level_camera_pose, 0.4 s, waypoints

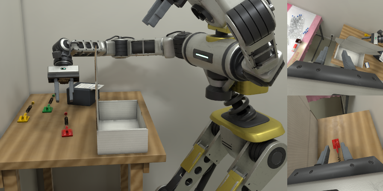R -278 366 1157, 13 76 -63, -98 -1 -21, 36. L 18 74 929, -59 79 -16, -27 0 96, 45. Base. Camera 485, 0 29 96, 100 -1 0
R430591539513576437402499479036 L505518482441579484473500596045 B500500500

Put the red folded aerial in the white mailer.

R432615538515577438403500476036
